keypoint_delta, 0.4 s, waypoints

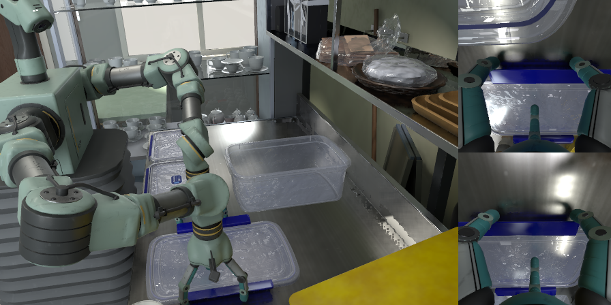R -69 623 633, -1 100 1, -93 -1 36, 125, tips 0 -70 147, 62 35 146, -60 35 146. L -103 624 854, 1 100 -1, 78 0 63, 124, tips 0 71 147, 61 -34 147, -60 -35 146. Base. Camera 645, -2 43 90, 100 5 0

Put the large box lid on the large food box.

R499496505496501503505501499t500501501i499500500m500500500 L501496495496501496503501502t500500500i499499500m500500500 B500500500
